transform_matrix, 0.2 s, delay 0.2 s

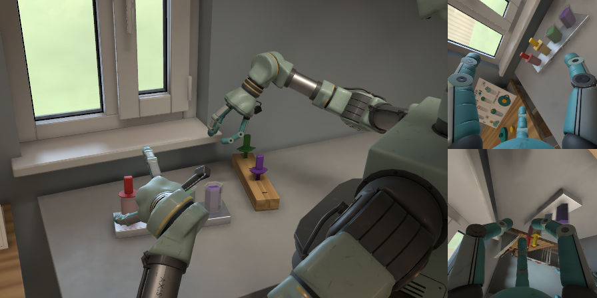R 650 -252 192, 34 46 -82, -79 62 2, 37, tips 0 -27 147, 23 13 146, -23 13 147. L 495 158 257, 77 -52 -37, -64 -64 -43, 142, tips 0 82 147, 71 -41 147, -71 -41 147. Base. Camera -60 692 759, 52 -72 -46, -79 -61 6
right matrix: -0.518 -0.785 0.340 0.650 -0.636 0.619 0.461 -0.252 -0.572 0.023 -0.820 0.192; gripper: 0.037; thumb: 0.000 -0.027 0.147; index: 0.023 0.013 0.146; middle: -0.023 0.013 0.147
left matrix: 0.014 -0.640 0.768 0.495 -0.571 -0.636 -0.520 0.158 0.821 -0.432 -0.374 0.257; gripper: 0.142; thumb: 0.000 0.082 0.147; index: 0.071 -0.041 0.147; middle: -0.071 -0.041 0.147
base: 0.000 0.000 0.000

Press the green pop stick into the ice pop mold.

right matrix: -0.513 -0.779 0.360 0.649 -0.631 0.627 0.457 -0.366 -0.582 0.007 -0.813 0.179; index: 0.022 0.013 0.146
left matrix: 0.014 -0.640 0.768 0.495 -0.572 -0.635 -0.519 0.158 0.820 -0.432 -0.375 0.257
